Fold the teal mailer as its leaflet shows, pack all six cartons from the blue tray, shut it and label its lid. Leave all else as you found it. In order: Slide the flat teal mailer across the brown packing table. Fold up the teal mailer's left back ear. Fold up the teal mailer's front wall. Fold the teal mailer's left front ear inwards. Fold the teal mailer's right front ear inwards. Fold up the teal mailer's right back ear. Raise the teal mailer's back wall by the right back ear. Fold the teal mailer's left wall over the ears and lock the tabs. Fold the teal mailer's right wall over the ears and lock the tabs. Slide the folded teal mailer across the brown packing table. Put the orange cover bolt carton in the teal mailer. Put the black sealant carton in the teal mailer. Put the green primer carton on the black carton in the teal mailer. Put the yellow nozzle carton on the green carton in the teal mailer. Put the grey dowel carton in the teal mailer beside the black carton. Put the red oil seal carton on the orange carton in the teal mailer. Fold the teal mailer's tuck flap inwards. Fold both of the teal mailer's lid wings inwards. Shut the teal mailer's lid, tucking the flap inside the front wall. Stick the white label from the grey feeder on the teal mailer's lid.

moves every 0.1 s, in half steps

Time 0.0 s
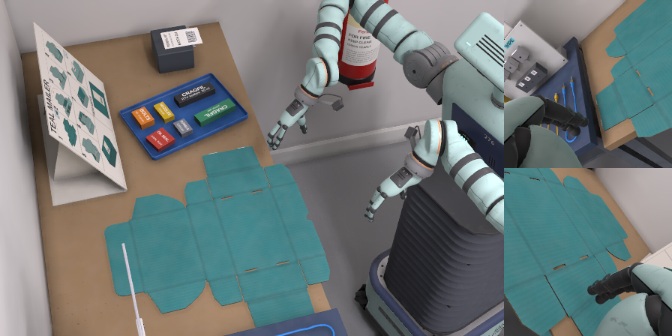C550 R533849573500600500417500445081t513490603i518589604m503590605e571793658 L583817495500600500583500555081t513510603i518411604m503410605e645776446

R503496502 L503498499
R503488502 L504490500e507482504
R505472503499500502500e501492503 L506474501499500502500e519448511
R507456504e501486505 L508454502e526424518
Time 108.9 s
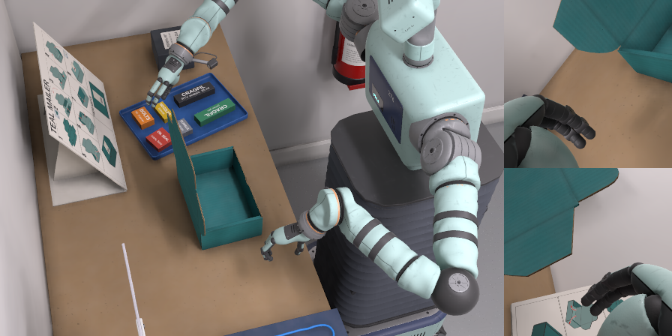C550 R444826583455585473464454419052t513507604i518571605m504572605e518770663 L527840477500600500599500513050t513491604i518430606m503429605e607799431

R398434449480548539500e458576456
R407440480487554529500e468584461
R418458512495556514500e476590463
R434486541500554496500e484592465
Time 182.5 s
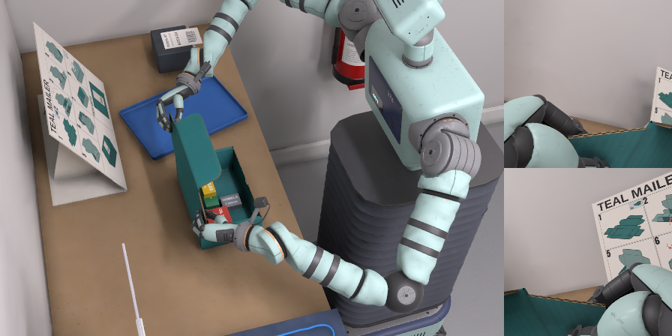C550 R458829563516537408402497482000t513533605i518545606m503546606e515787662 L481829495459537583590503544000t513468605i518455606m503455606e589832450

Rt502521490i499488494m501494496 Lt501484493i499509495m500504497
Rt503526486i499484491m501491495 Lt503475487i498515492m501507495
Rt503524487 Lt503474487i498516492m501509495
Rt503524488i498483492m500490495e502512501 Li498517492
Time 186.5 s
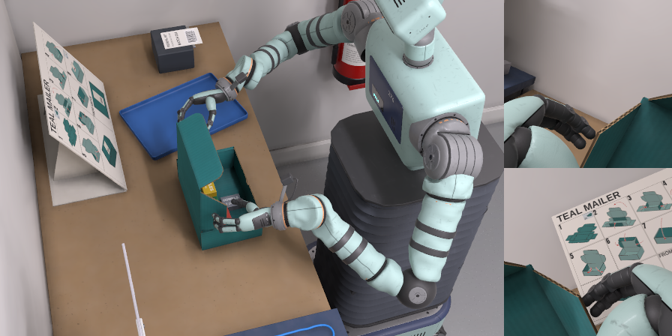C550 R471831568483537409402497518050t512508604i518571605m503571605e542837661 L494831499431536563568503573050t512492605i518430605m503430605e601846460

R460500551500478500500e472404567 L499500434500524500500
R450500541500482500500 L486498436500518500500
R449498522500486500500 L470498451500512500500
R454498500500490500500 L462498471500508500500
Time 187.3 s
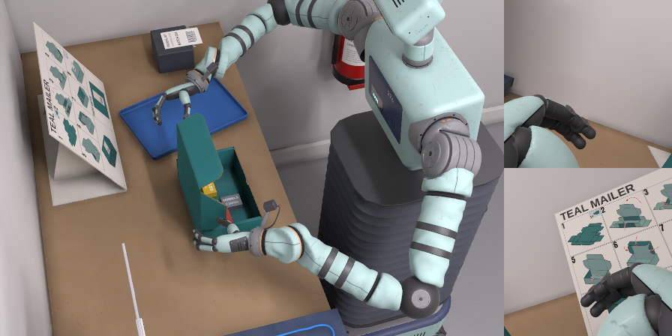C550 R457832571496536407400497503050t512508604i518571605m503571605e529816668 L484832488442537572578503562050t512492605i518430605m503430605e597829445

hold
hold
hold
R502498499500498500500
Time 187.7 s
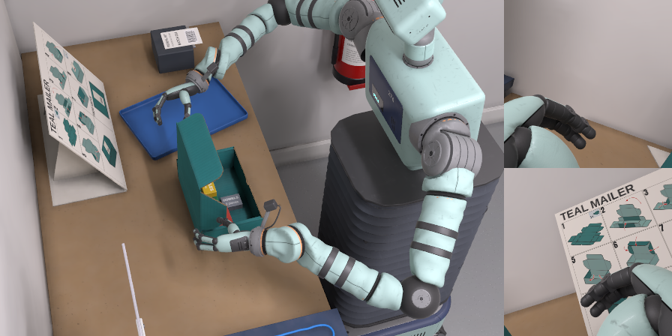C550 R457832571496536407400497503050t512508604i518571605m503571605e529816668 L485831488441537572578503562050t512492605i518430605m503430605e597829445

R502498501 L502498499
L503498497
hold
hold
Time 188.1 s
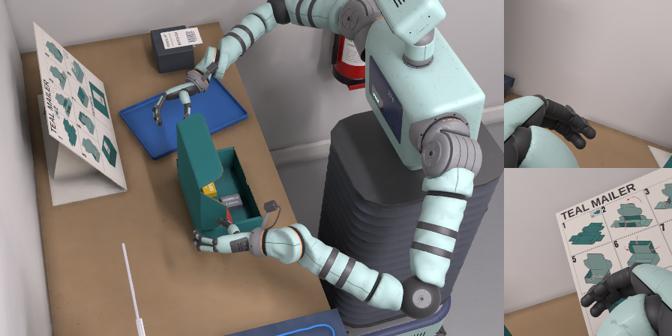C550 R457832571497536407400497502050t512508604i518571605m503571605e529815668 L485832488441537572578503562050t512492605i518430605m503430605e597829445

R505496489501500502500t500499500i500501500m500501500 L497498510499502502500t500501500i499498500m500499500
R510496478501500504500t500498500 L495498519499506504500m500498500
R518496472499496502500 L497498528499508502500
R524498471499492502500i500501500 L502498533500510500500
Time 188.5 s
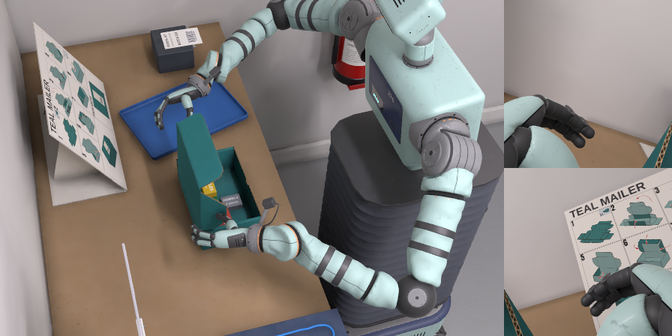C550 R460832566498537407400496500052t512507604i518571605m503572605e529819666 L484832492444536575581504558052t512493605i517428605m503428605e595830446

R525498467499488502500 L500496539500512500500
R522496462500484500500t500501500 L497496543500514500500t500499500i500501500m500501500
R517496461500482500500t501501500i500499500m500499500 L492496539500516500500t501496500i500502500
R514496464500484500500t501503500i500498500m500497500 L488498536500518500500t501492500i500506500m500503500
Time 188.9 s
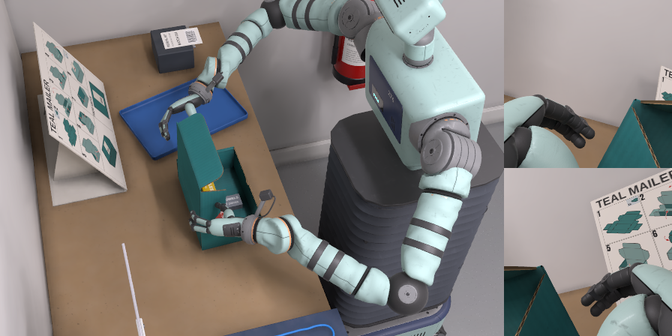C550 R464832558509536407401495489050t512509604i518572605m503571605e524816663 L482832501453536581587504549049t512490605i517429605m503429605e591828446

R510498470502486501500t501503500i500495500m500495500 L490498530498516499500t502485498i500510499m500506499
R509496475502488501500t501505500i500493500m500493500 L494496523498512499500t502485498i500510499m500507499
R507496481500490500500i500493500 L495496517500508500500t502483496i500512498m500509499
R506496485500494500500t501504500i500495500m500495500 L496496515500506500500m500508499
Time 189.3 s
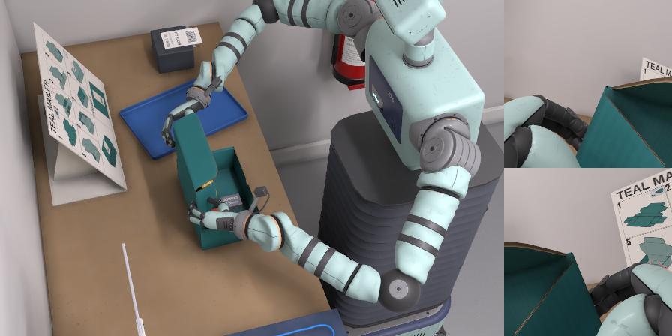C550 R465832553517537409402495480038t512513604i518564605m503564605e519809661 L481832506460537584591504541024t513475602i517439604m503438604e585823445

R506496487500496500500t501504500i500495500m500495500 L496496514500506500500t501493499i500507499m500504500
R507496489500496500500t501504500 L499496512499504502500t500499501i500503500
R506496491502496501500i500497499m500499499 L501496511499504502500t500496500i500506499m500503500
R506496493502496501500t501504499i500497499 L501498511500504500500t501494499i500507499m500504500
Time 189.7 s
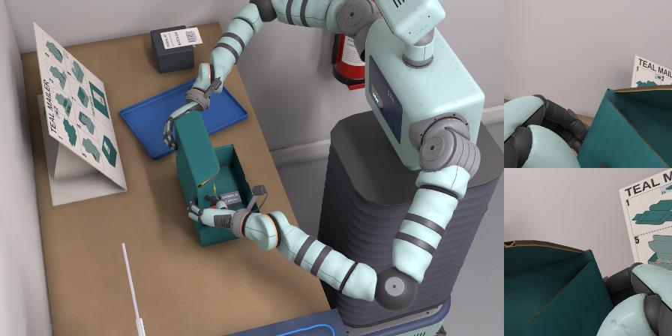C550 R466832551519538409403495477031t512517604i518560605m503561605e517807659 L480832508463537585592505538018t513473603i517442604m503441604e583821445

R504498493500496500500t502506499i500495499m500498499 L497498510500504500500e484484498
R503498490 L496496509498504499500t501491498i500508499m500505500
R501496490500496500500t501504500 L496496509498504499500t501490497i500508499
R500496492t501504500i500496500m500497500 L496496509500504500500t501488496i500509498m500505499
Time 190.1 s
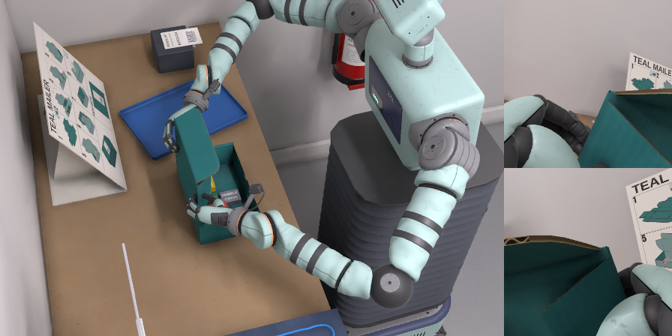C550 R466832549522537410404495474023t512521603i518556604m503559604e515803657 L479832510466537586594505535012t513470603i517446605m503445604e581818444

R502496492500498500500t501505500 L496496507i500509498m500505499
R502496492500498500500t501506499i500496499m500497500 L498496506500502500500t502488496i500510497
Ri500496499m500497500 L498496506m501504499
R501496496t501504499i500496499m500497500 L499496504t502490497i500508498
